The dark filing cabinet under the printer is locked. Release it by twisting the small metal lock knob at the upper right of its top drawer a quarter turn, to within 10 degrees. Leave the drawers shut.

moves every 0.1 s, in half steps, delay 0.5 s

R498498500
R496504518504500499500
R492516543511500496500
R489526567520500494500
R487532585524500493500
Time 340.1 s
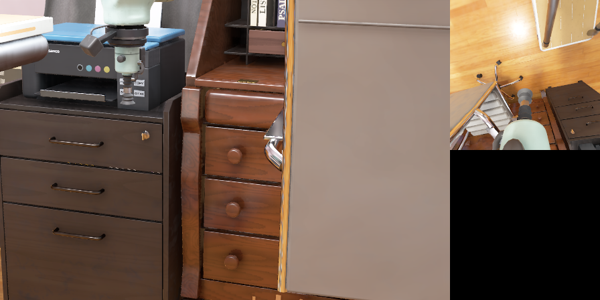C516 R459568555500600500404500528040e458427572

R486534595527500492500
R486534599529500490500
R488532600529500490500e513604378
R488532600529500490500e515620399
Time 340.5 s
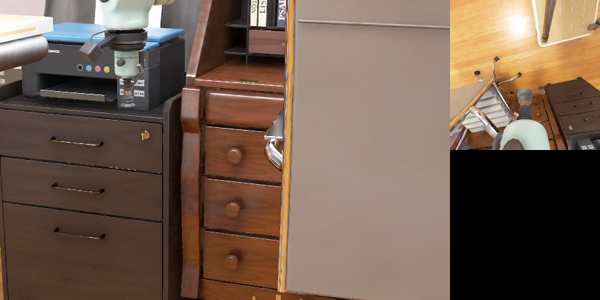C516 R458570562501600506404500528040e458428568

R488534600529500490500e513632417
R488534600529500490500e510640437
R488536598528500492500e506644454
R486536597528500492500e501648469
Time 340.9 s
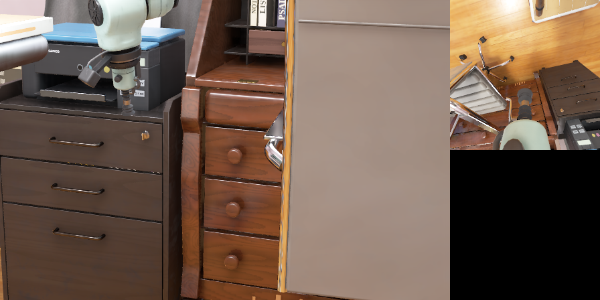C516 R456577580506597522404500528040e462441544

R486536599529500490500e496648483
R486536599529502490500e489648495
R486536599527502492500e482646506
R484536599527500492500e476642515
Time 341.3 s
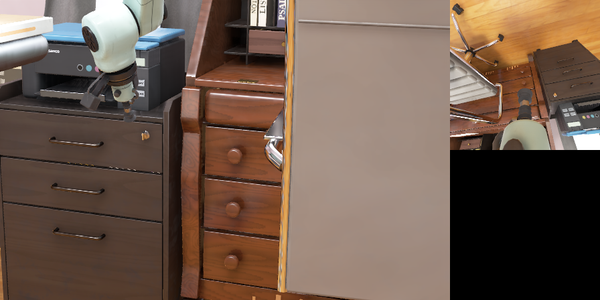C516 R454586605513589544404500528040e465468527

R484536599529500490500e473632527
R486538599529500490500e481610547
R486536599527500492500e488592563
R484536599527500492500e488582569
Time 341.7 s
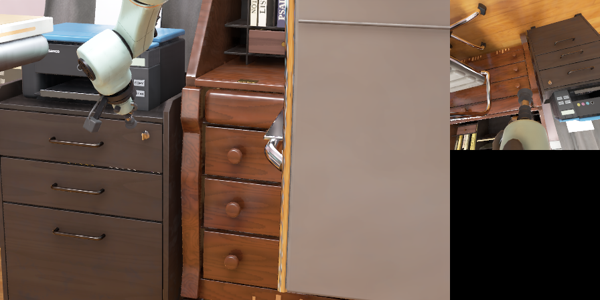C516 R452594627519577562404500529040e465500523

R482538598528500492500e487576577
R482538598527500492500e504548599
R484538599527500492500e520520628
R484538599527500492500e519508644
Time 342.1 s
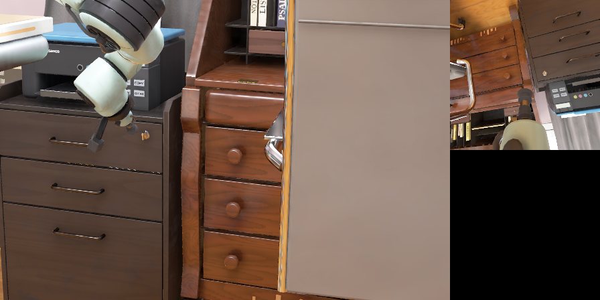C516 R450603649523561576404501529040e460527530

R482532590525500491500e507506639
R483526576522500493500e499504623
R488520555517498496500e493502593
R490512535511498496500e493500560
